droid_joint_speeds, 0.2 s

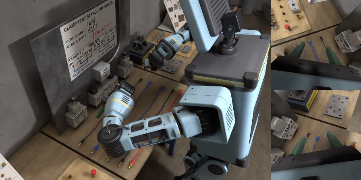R joints 91 37 -98 112 47 -108 -49, 469 -251 163, 36 -53 -77, -83 -55 0, 73. L joints 80 42 -84 113 39 -112 -58, 470 281 164, 35 54 -77, 83 -55 0, 73. Torso joints 499. Base. Camera -71 878 1082, 38 -64 -67, -86 -51 1

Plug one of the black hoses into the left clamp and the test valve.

[0.12, -0.40, -0.24, -0.84, 0.35, 0.12, 0.38, 0.44, 0.25, -0.26, -0.31, -0.84, 0.32, 0.18, 0.39, 0.44, 0.001, 0.000, 0.000, 0.00]
